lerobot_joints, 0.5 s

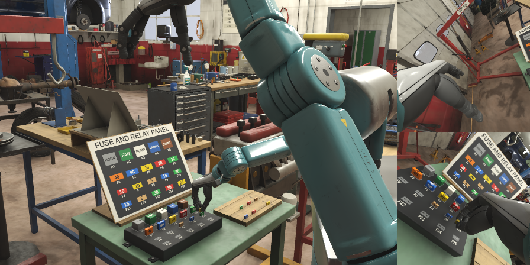R joints 69 92 -73 120 45 -62 73, 450 -479 89, 6 -3 -100, 86 -50 7, 1, tips 15 38 124, 24 54 125, 7 54 125. L joints 155 -20 -63 11 71 -108 32, 454 -19 608, 10 0 -100, -100 0 -10, 96, tips 15 12 123, 21 -106 124, 4 -106 125. Torso joints 295. Base. Camera 245 642 639, 19 -95 -25, -98 -20 2
{"right_j1.pos": 68.9, "right_j2.pos": 91.6, "right_j3.pos": -73.2, "right_j4.pos": 120.3, "right_j5.pos": 45.0, "right_j6.pos": -61.9, "right_j7.pos": 73.0, "right_grip.pos": 1, "right_thumb_x.pos": 15.1, "right_thumb_y.pos": 38.4, "right_thumb_z.pos": 123.9, "right_index_x.pos": 24.0, "right_index_y.pos": 53.7, "right_index_z.pos": 125.3, "right_middle_x.pos": 6.5, "right_middle_y.pos": 54.1, "right_middle_z.pos": 124.6, "left_j1.pos": 155.3, "left_j2.pos": -20.1, "left_j3.pos": -63.0, "left_j4.pos": 11.2, "left_j5.pos": 71.0, "left_j6.pos": -108.0, "left_j7.pos": 31.6, "left_grip.pos": 100, "left_thumb_x.pos": 15.2, "left_thumb_y.pos": 12.0, "left_thumb_z.pos": 123.1, "left_index_x.pos": 21.2, "left_index_y.pos": -105.7, "left_index_z.pos": 124.2, "left_middle_x.pos": 4.1, "left_middle_y.pos": -106.2, "left_middle_z.pos": 125.3, "t1.pos": 294.6, "forward.pos": 0.0, "left.pos": 0.0, "turn_left.pos": 0.0}

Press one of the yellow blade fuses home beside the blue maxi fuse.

{"right_j1.pos": 74.8, "right_j2.pos": 70.2, "right_j3.pos": -75.0, "right_j4.pos": 113.9, "right_j5.pos": 40.3, "right_j6.pos": -76.5, "right_j7.pos": 78.9, "right_grip.pos": 0, "right_thumb_x.pos": 16.8, "right_thumb_y.pos": 50.4, "right_thumb_z.pos": 119.6, "right_index_x.pos": 22.7, "right_index_y.pos": 48.5, "right_index_z.pos": 123.5, "right_middle_x.pos": 5.5, "right_middle_y.pos": 48.7, "right_middle_z.pos": 121.9, "left_j1.pos": 155.3, "left_j2.pos": -20.2, "left_j3.pos": -62.9, "left_j4.pos": 11.1, "left_j5.pos": 71.0, "left_j6.pos": -108.0, "left_j7.pos": 31.5, "left_grip.pos": 100, "left_thumb_x.pos": 15.2, "left_thumb_y.pos": 12.0, "left_thumb_z.pos": 123.1, "left_index_x.pos": 21.2, "left_index_y.pos": -105.7, "left_index_z.pos": 124.2, "left_middle_x.pos": 4.1, "left_middle_y.pos": -106.2, "left_middle_z.pos": 125.3, "t1.pos": 294.6, "forward.pos": 0.0, "left.pos": 0.0, "turn_left.pos": 0.0}
